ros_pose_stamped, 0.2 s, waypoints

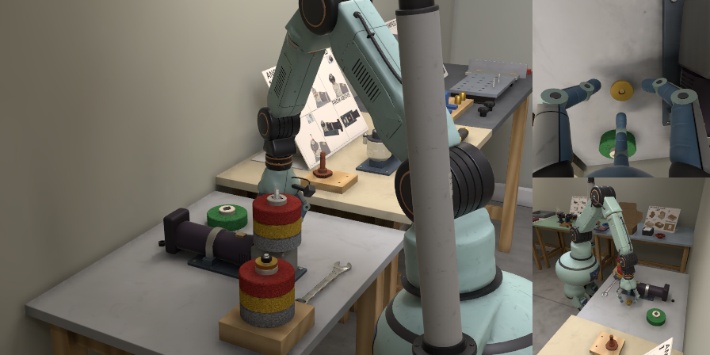R 400 -225 48, 1 0 -100, 69 72 1, 66, tips 0 -41 146, 35 20 147, -35 20 147. Base. Camera -313 1078 747, 46 -81 -36, -87 -49 -2
pose: {position: {x: 0.3999, y: -0.2252, z: 0.0476}, orientation: {x: 0.374, y: 0.927, z: 0.004, w: 0.002}}
gripper: {position: 0.0657}
thumb: {thumb_x: 0.0000, thumb_y: -0.0412, thumb_z: 0.1464}
index: {index_x: 0.0354, index_y: 0.0204, index_z: 0.1468}
middle: {middle_x: -0.0351, middle_y: 0.0202, middle_z: 0.1467}
base: {forward: 0.0000, left: 0.0000, turn_left: 0.000}

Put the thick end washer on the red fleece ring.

pose: {position: {x: 0.3999, y: -0.2254, z: 0.0478}, orientation: {x: 0.370, y: 0.929, z: 0.004, w: 0.002}}
gripper: {position: 0.0580}
thumb: {thumb_x: 0.0000, thumb_y: -0.0362, thumb_z: 0.1463}
index: {index_x: 0.0304, index_y: 0.0174, index_z: 0.1468}
middle: {middle_x: -0.0301, middle_y: 0.0172, middle_z: 0.1468}
base: {forward: -0.0002, left: 0.0002, turn_left: 0.000}
